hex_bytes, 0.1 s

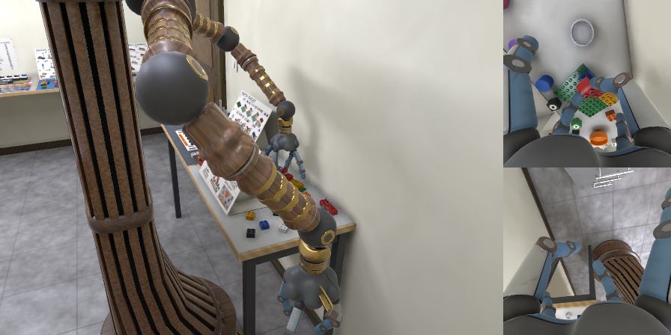R 135 746 636, 0 100 0, -85 0 52, 41, tips 0 -31 179, 146 0 157, 0 30 179, -145 0 159. L 150 791 1557, 0 100 0, 69 0 72, 24, tips 0 21 178, 116 0 176, -1 -23 178, -117 0 177. Base. Camera 864, 0 45 89, 100 0 0

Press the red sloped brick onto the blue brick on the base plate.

800800800800800800C988008008008008008008008008008008008008088048307FF80080FF35800800800800800800800800800800800800800800800
